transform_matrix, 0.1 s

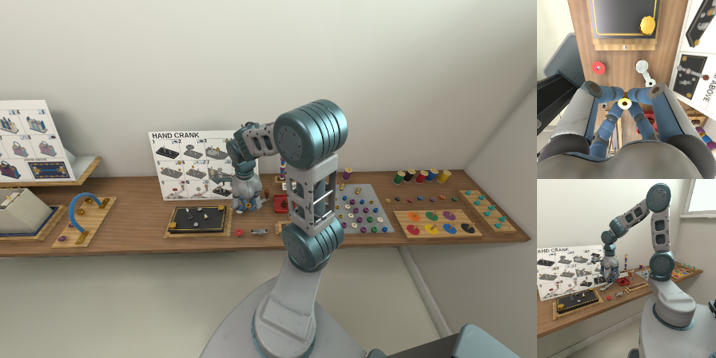R 415 -178 107, 0 0 -100, 6 -100 0, 15, tips 0 -19 156, 15 0 156, 0 16 157, -20 0 157. Base. Head -43 45. Camera -1 107 742, 52 -48 -71, -68 -73 0
matrix: 0.998 0.057 0.004 0.415 0.057 -0.998 0.000 -0.178 0.004 0.001 -1.000 0.107; gripper: 0.015; thumb: 0.000 -0.019 0.156; index: 0.015 0.000 0.156; middle: 0.000 0.016 0.157; ring: -0.020 0.000 0.157
base: 0.000 0.000 0.000
head: -0.753 0.785

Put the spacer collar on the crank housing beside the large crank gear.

matrix: 0.998 0.058 0.000 0.449 0.058 -0.998 0.001 -0.139 0.000 -0.001 -1.000 0.127; gripper: 0.001; thumb: 0.000 -0.005 0.149; index: -0.004 -0.001 0.145; middle: -0.001 -0.003 0.146; ring: 0.002 -0.001 0.144
